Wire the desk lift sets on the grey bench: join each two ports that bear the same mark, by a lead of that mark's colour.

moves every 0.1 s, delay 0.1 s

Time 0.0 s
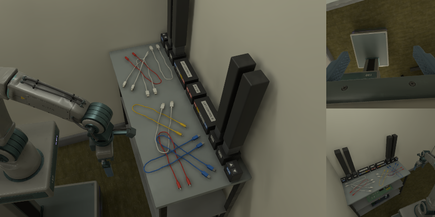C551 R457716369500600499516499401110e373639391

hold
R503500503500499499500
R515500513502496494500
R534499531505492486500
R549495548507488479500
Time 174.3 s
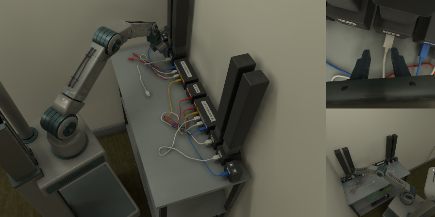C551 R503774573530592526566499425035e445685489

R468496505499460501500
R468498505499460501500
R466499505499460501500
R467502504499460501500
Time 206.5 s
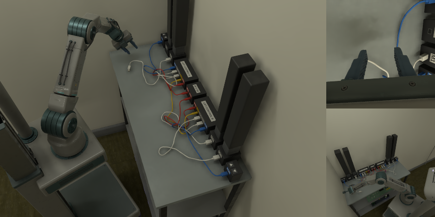C551 R459773580547586522580448531046e420676495

R497501488496461507500
R497502489495459506500e551497470
R497502489494460505500e556507471
R497503488493460505500e555516474
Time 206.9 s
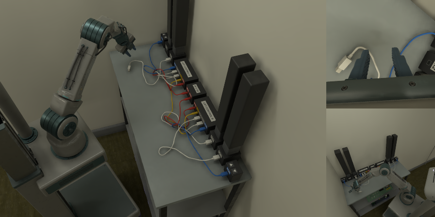C551 R458773575522591535553458574038e437671483

R497503488493459504500
R497503488493459503500
R497503488492459501500
R497504489492459500500
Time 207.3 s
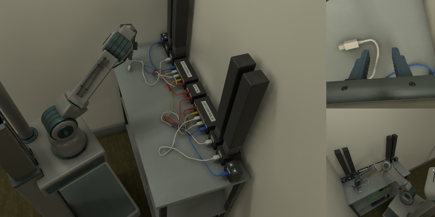C551 R457775570497595530501470595038e458679473

R497504489493459499500
R497505488493460497500
R497505488493460495500
R497506489494459495500
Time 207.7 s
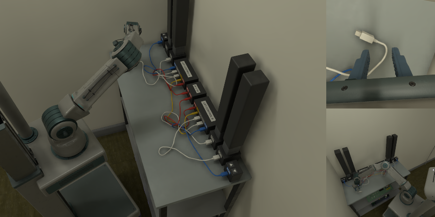C551 R456777564487598513445482581038e466690473

R498506489495459494500
R498508489496460493500
R498507491497462493500
R498507494498468494500e500506504
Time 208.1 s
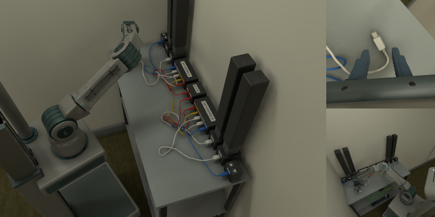C551 R455780560493600499407494535038e465694477

R499506496499476495500
R500504498500487497500
R500501500500496499500
hold
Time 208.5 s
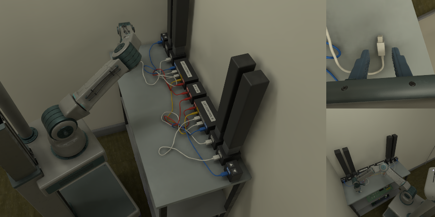C551 R454782559500600496400500506038e465696478

hold
R500508500500500500492
R500516501500499500500
R500517501
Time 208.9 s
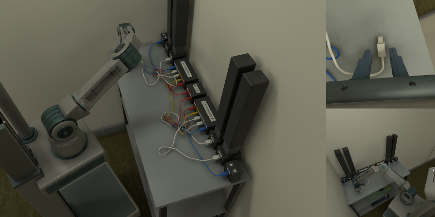C551 R454784559500600496400500506030e465697479

R500513500
R499507500
R500503500
R500501500
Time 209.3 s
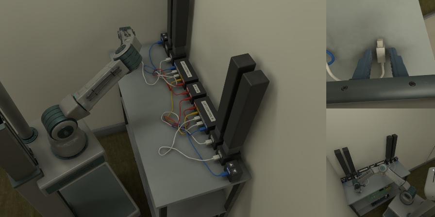C551 R454789559500600496400500505030e466699480

hold
R500500500500500500470
hold
hold
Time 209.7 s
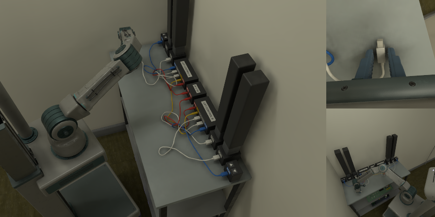C551 R454789559500600496400500505013e466700480

hold
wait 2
R500490500
R499481500500502501500
R497482501501512504500
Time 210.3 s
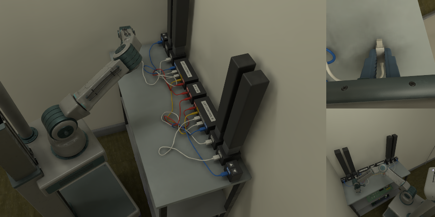C551 R454787559500600496400500505013e465699480

R495489503501523507500
R494493507502530510500
R494494511504534511500
R494496513506536511500e508500490
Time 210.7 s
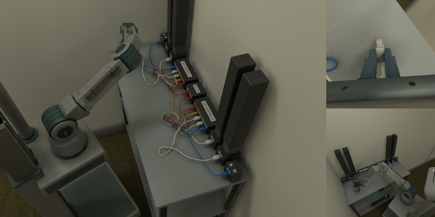C551 R452782561487599501409488540013e466697478

R495497514507536510500e508497488
R496499514508536508500e505492488
R496500515509536507500e499485490
R497501515511536506500e493479493
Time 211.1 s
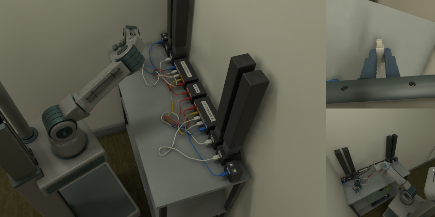C551 R450781568480595522446471579013e469695473

R497501515511536504500e484473498
R497503515511536502500e469466509
R497504515511535501500e451461520
R499502512510528500500e444465523
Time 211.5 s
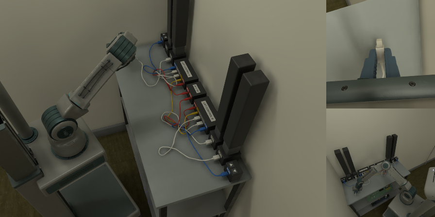C551 R449782574494589546495454589013e461684473

R500501508507522499500e444475523
R500502507506519499500
R500503507505518498500
R500503506505518498500
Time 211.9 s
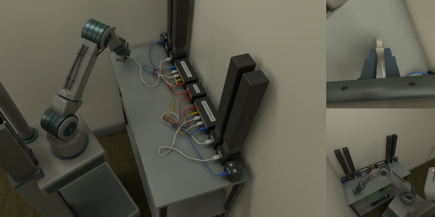C551 R448783578511583555522444580013e437672484

R501502506505517497500
R502502507505517497500
R502503506504517497500
R503505506505520496500
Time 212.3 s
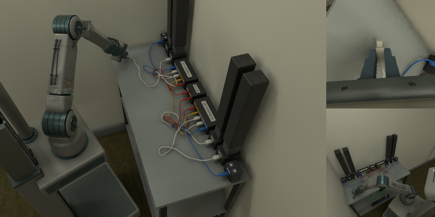C551 R448784581527578556539438568013e407672494

R504508507506526494500
R503508509506529492500
R503508506505526492500
R503507502504520494500
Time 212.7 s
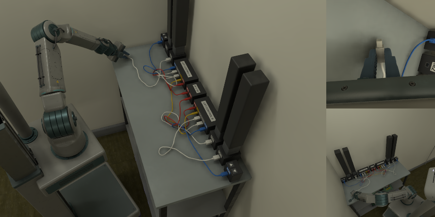C551 R449786585553570548555429544013e379687502

R502505500502511497500
hold
hold
hold
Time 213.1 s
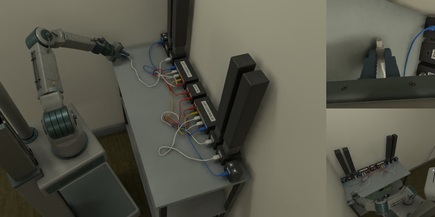C551 R450787585562566542557425534013e369697504

R501501499500501500510
R501501499500501500505
R501502499
hold
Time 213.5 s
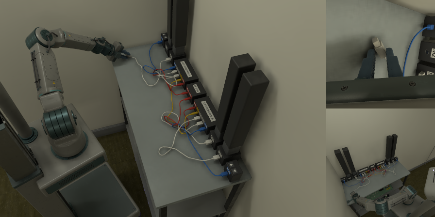C551 R450787585563566542557425533018e369697504

hold
hold
hold
R497501498499499500503
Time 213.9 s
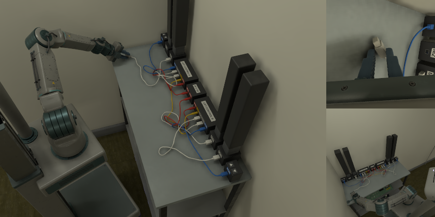C551 R450787585563566542557425533018e368697504

R494497496499499500514
R490491494
R485491491499499502500
R491490494498496511500
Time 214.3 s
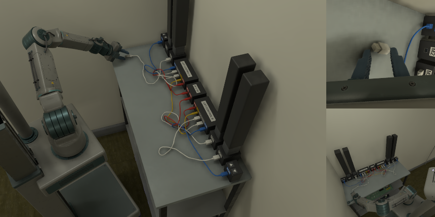C551 R447785583562566542557425534032e366695503

R499494498497492520508e568449492
R505495502498491523500e586453489
R503496503499492522500
R502495504499492521500
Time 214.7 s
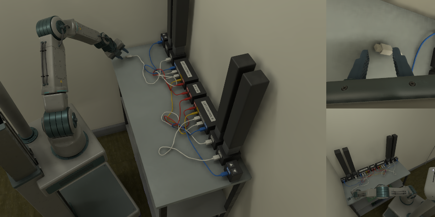C551 R446783582538581545570443542040e388678499

R503495504499492522500e585490481
R503496505500493524500e580502481
R503497505500494527500e575513483
R505498505500494528500e568522485
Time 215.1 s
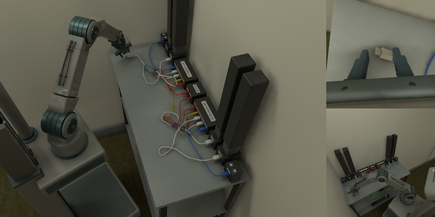C551 R447782583505589546581469551040e423673491

R504499504501495527500
R503500503501497523500
R502500501501499514500
hold
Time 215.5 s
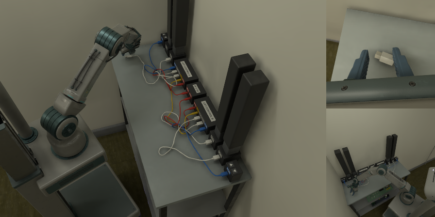C551 R449782585472585545583498555040e447683486

R499500500500500501500
hold
R501500500500498500479
R502499500498489499500
